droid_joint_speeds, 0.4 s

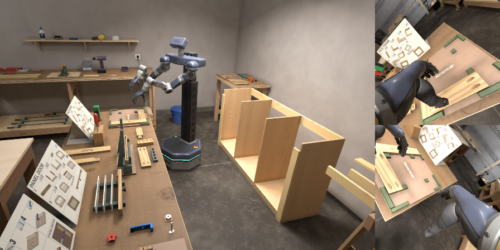R joints 59 54 -62 119 41 -98 32, 459 -245 205, 0 1 -100, 100 0 0, 96, tips 15 -12 123, 21 106 124, 4 106 125, -13 107 122, -28 104 102. L joints -51 57 54 80 -25 -83 -37, 581 -4 154, 1 1 -100, -87 50 0, 76, tips 15 -1 124, 21 -92 125, 4 -92 125, -13 -92 122, -27 -94 107. Torso joints 565. Base. Camera 1784 1835 924, -65 -63 -42, -71 71 3

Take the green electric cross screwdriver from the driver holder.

[0.01, 0.00, 0.00, 0.01, 0.00, 0.00, -0.01, 0.00, 0.000, 0.000, 0.000, 0.000, 0.000, 0.000, 0.000, 0.000, 0.000, 0.000, 0.000, 0.000, 0.000, 0.000, 0.000, -0.01, 0.00, 0.00, 0.00, -0.01, 0.00, 0.01, 0.21, 0.000, 0.000, 0.000, 0.000, 0.000, 0.000, 0.000, 0.000, 0.000, 0.000, 0.000, 0.000, 0.000, 0.000, 0.000, 0.000, 0.117, 0.128, -0.226]
